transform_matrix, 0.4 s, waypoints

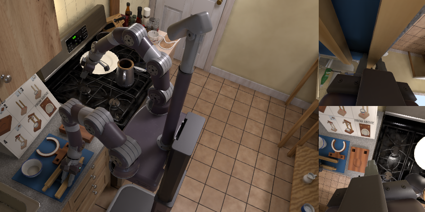R 525 -214 1236, 38 16 -91, 41 -91 1, 0. L 349 253 942, -2 57 -82, -100 -4 -1, 27. Base. Camera -175 718 2355, 16 -63 -76, -91 -39 13
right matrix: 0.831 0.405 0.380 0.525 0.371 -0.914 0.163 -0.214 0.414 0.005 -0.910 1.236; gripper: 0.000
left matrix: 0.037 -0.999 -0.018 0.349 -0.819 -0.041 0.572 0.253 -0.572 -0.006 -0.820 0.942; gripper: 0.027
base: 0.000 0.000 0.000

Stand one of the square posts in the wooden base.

right matrix: 0.831 0.405 0.381 0.525 0.371 -0.914 0.163 -0.214 0.414 0.006 -0.910 1.236
left matrix: 0.037 -0.999 -0.019 0.349 -0.818 -0.041 0.573 0.253 -0.574 -0.006 -0.819 0.951; gripper: 0.017
